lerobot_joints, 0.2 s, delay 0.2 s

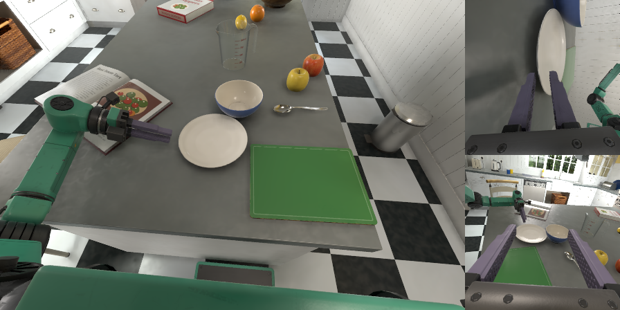R joints -5 62 40 90 -39 95 -65, 366 -310 297, 33 93 -13, 94 -33 7, 80. L joints 16 48 -5 74 -67 91 1, 455 217 41, 13 -90 -42, 5 -42 91, 21. Torso joints 741. Camera 124 6 452, 56 5 -82, 8 -100 0
{"right_j1.pos": -5.1, "right_j2.pos": 62.0, "right_j3.pos": 40.1, "right_j4.pos": 89.9, "right_j5.pos": -38.9, "right_j6.pos": 94.6, "right_j7.pos": -64.7, "right_grip.pos": 100, "left_j1.pos": 15.9, "left_j2.pos": 48.4, "left_j3.pos": -5.4, "left_j4.pos": 74.0, "left_j5.pos": -66.9, "left_j6.pos": 90.9, "left_j7.pos": 0.6, "left_grip.pos": 26, "t1.pos": 741.0}

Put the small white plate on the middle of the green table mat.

{"right_j1.pos": -5.1, "right_j2.pos": 62.0, "right_j3.pos": 40.1, "right_j4.pos": 89.9, "right_j5.pos": -38.8, "right_j6.pos": 94.5, "right_j7.pos": -64.7, "right_grip.pos": 100, "left_j1.pos": 15.6, "left_j2.pos": 44.4, "left_j3.pos": -6.9, "left_j4.pos": 76.1, "left_j5.pos": -70.4, "left_j6.pos": 87.5, "left_j7.pos": 1.9, "left_grip.pos": 26, "t1.pos": 740.6}
